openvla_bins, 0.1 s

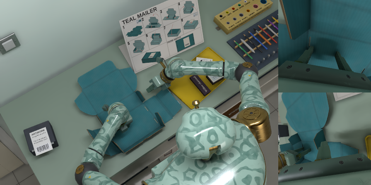R 50 -14 1679, -56 46 69, 63 -30 71, 0. L -89 176 1659, -1 43 90, 83 -50 25, 72. Base. Camera 1570, -1 -46 -89

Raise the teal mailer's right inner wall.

142 128 124 127 134 128 28 128 128 128 128 128 128 167 128 128 128
